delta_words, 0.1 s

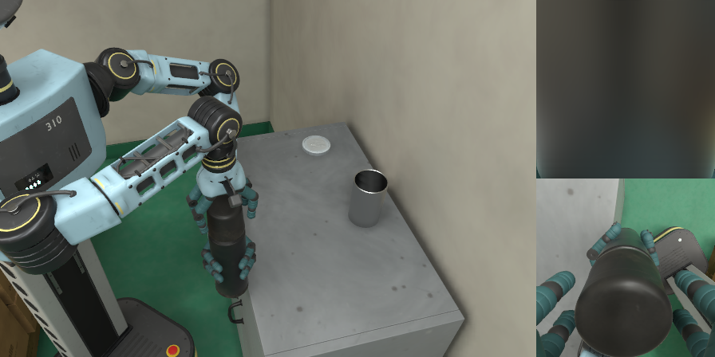R -87 654 584, 0 100 0, -92 0 -40, 79, tips 19 -48 131, 19 47 131, -19 49 131, -19 -49 131. L -81 792 547, 16 1 -99, -99 0 -16, 32, tips 19 24 129, 19 -24 129, -19 -25 129, -19 25 129. Camera 913, 0 69 72, 100 0 0

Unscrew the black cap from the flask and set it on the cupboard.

R left 1 near 1 cw 5 open 2t500499500i500502500m500501500r500502500 L up 1 tipaway 0 close 15t500479494i500534484m500534484r500466484
